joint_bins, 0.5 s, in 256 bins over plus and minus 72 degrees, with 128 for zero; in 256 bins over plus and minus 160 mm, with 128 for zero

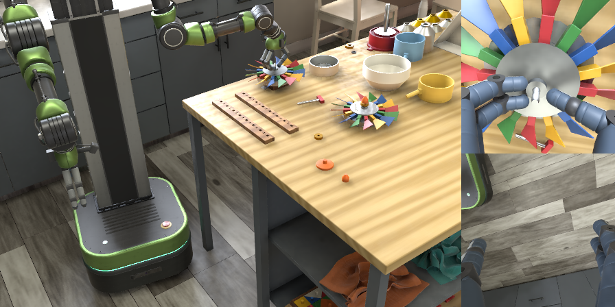R joints -4 55 21 3 -115 5, 659 -171 931, 0 0 -100, 100 0 0, 126, tips 0 -75 146, 12 74 147, -12 74 147. L joints 83 3 95 -13 -63 -156, 119 680 872, 4 -4 -100, -25 97 -5, 19, tips 0 18 128, 12 -20 130, -12 -17 130. Torso joints 722. Base. Camera 1911 -129 1810, -78 26 -56, 35 93 -6

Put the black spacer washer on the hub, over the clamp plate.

128 128 127 128 128 128 255 128 128 128 128 128 128 128 128 128 124 125 156 136 106 112 161 128 151 142 128 106 141 128 103 141 128 128 128 128
